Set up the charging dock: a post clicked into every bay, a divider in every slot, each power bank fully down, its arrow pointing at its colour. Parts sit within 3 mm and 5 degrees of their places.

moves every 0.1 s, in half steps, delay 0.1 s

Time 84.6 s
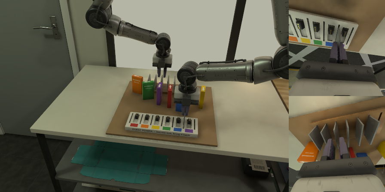C533 R522653533500600500599500483018e447574536 L541653452500600500599500483003e611579418

R502530500 L501506506
R502524498 L500508500
R504516499500500500482 L498510498
L498508500
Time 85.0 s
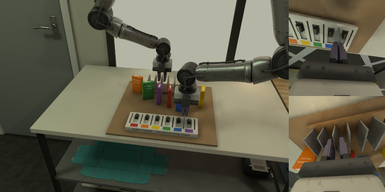C533 R522658532500600500598500482018e449575536 L541654453500600500599500483003e610579419

R502502500 L504504503
L502508502
L500510500
hold
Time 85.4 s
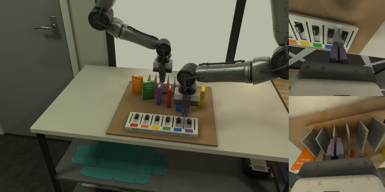C533 R523659532500600500598500482003e450575535 L541655453500600500599500483003e610580420

R500500500
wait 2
L500508500
L500514500
L500518500
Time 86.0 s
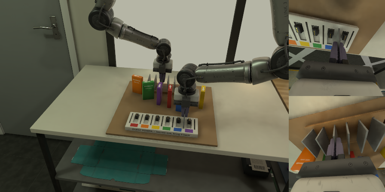C533 R523659532500600500598500482003e450575535 L541656453500600500599500483003e610580420

L500520500
L500516500
hold
hold
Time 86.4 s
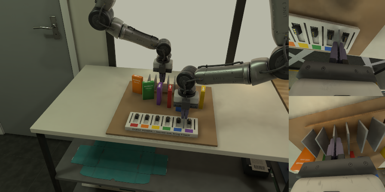C533 R523659532500600500598500482003e450575535 L541658453500600500599500483003e609580420

R500486502 L500506500500500500514
R498466500 L500502500
R497434495
R495410487
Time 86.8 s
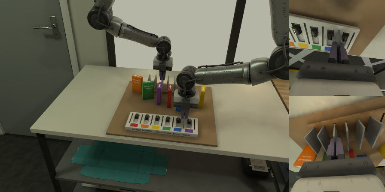C533 R523654532500600500598500482003e449575536 L541658453500600500599500483011e609580420

R487396465
R477398440 L500496500
R467416410 L498482498
R461442392 L500466502
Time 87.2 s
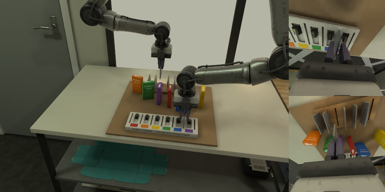C533 R520634524500600500598500482003e442570536 L541658453500600500599500483017e609580420

R455470379 L502448523
R454490374500498500500e467486422 L504440552
R454502374e470484418 L508448593
R456506375 L509464618
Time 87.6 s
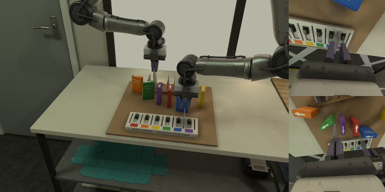C533 R510628499500600500599500483003e434567524 L542647460500600500599500483017e611580421

R456514377 L511480637
R455524379 L511490639
R458542383 L511496637
R462562396 L511498637
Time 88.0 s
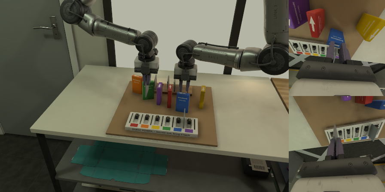C533 R501632474500600500599500483003e430564508 L544643487500600500599500483017e609584437

R471582423 L513502639
R481588451 L511508637
R492572478 L509520626
R497548493 L508530610
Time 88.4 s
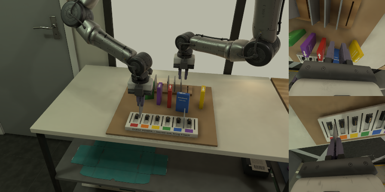C533 R496648459500600500599500483003e433565499 L546644516500600500599500483017e605585457

R500522500 L507534569
L503532533
R500500498 L501522506
hold
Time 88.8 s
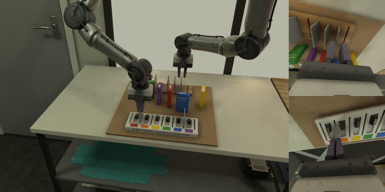C533 R496653459500600500599500483003e436567498 L547651528500600500599500483017e601584469

L500500500
hold
L500500500
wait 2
R501502506 L500512498
R502504513 L498524498
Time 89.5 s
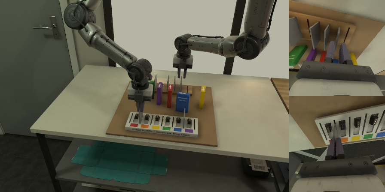C533 R496653459500600500599500483003e436567498 L547651528500600500599500483017e600584470

R502506513 L498532498
R501506506 L500530500
R498508500 L504524499
R498508498 L506516499500500500483
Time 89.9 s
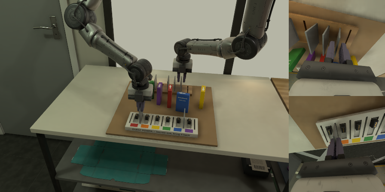C533 R496654461500600500599500483003e436567499 L547657528500600500599500483017e599584470

R502506500 L504508499
R504506503
R504508501
R500510500
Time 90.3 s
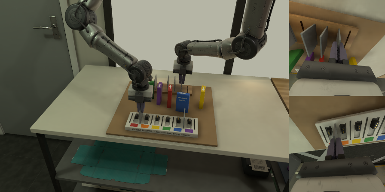C533 R496655461500600500599500483003e436568499 L548659528500600500599500483003e598584470

hold
hold
hold
R500508500
R500514500
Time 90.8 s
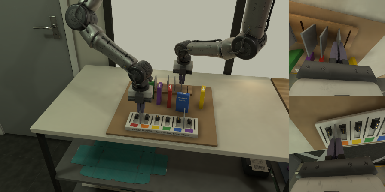C533 R496656461500600500599500483003e437568499 L548659528500600500599500483003e598584470

R500520500
R500522500
hold
hold
